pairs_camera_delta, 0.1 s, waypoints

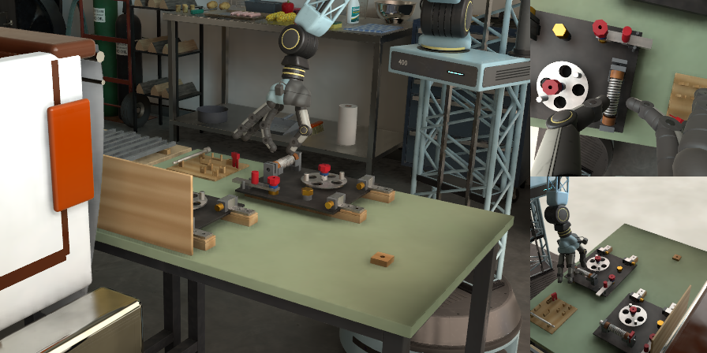R 44 -83 2050, -16 99 2, -91 -16 38, 27, tips 0 -27 175, 30 122 159, 0 23 177, -30 121 160. Base. Camera 674, 2 -95 -32

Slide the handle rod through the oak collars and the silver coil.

position x=-11 y=-9 z=+9 rotation rx=+1.7 ry=-7.8 rz=-2.8 grip=-5 thumb thumb_x=+0 thumb_y=+4 thumb_z=-1 index index_x=+0 index_y=+0 index_z=+0 middle middle_x=+0 middle_y=-6 middle_z=-1 ring ring_x=+0 ring_y=+0 ring_z=-1 | base forward=+0 left=+0 turn_left=+0.0
